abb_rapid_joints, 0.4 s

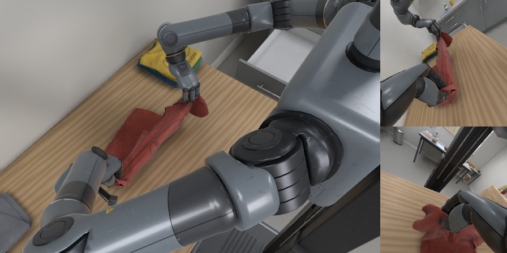R joints 41 38 -56 84 90 -95 -111, 456 -146 980, 0 -1 -100, -91 41 0, 0, tips 17 44 121, 25 59 125, 6 56 124, -13 51 121. L joints 55 72 -95 102 121 -22 -66, 456 236 957, 0 -1 -100, -27 96 -1, 0, tips 15 -40 123, 24 -52 125, 6 -51 126, -13 -48 121. Torso joints 900. Base. Camera 79 460 1864, 28 -47 -83, -82 -57 4
T_ROB_R: MoveAbsJ [40.5,38.1,-55.9,83.7,90.0,-94.6,-110.5], vmax, fine, tool0;
T_ROB_R: g_MoveTo 0.0;
T_ROB_R: Set_thumb [17.2,44.2,121.2];
T_ROB_R: Set_index [24.6,59.1,124.6];
T_ROB_R: Set_middle [5.6,56.1,124.4];
T_ROB_R: Set_ring [-13.0,51.4,121.0];
T_ROB_L: MoveAbsJ [55.5,72.3,-94.8,102.5,121.1,-21.9,-66.4], vmax, fine, tool0;
T_ROB_L: g_MoveTo 0.0;
T_ROB_L: Set_thumb [15.0,-39.7,123.2];
T_ROB_L: Set_index [23.9,-51.5,124.5];
T_ROB_L: Set_middle [5.6,-51.3,126.2];
T_ROB_L: Set_ring [-12.6,-47.6,121.3];
Set_torso [899.9];
Set_base [0.0,0.0,0.0];

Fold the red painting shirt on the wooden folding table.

T_ROB_R: MoveAbsJ [36.9,37.7,-60.2,85.5,85.9,-92.1,-114.5], vmax, fine, tool0;
T_ROB_R: Set_thumb [22.9,76.5,101.6];
T_ROB_R: Set_index [22.6,35.2,113.6];
T_ROB_R: Set_middle [5.6,43.7,118.3];
T_ROB_L: MoveAbsJ [50.5,71.0,-96.1,102.8,118.5,-17.7,-68.9], vmax, fine, tool0;
T_ROB_L: Set_thumb [23.0,-79.2,100.6];
T_ROB_L: Set_index [21.9,-27.7,111.6];
T_ROB_L: Set_middle [5.6,-34.6,116.6];
Set_torso [900.9];
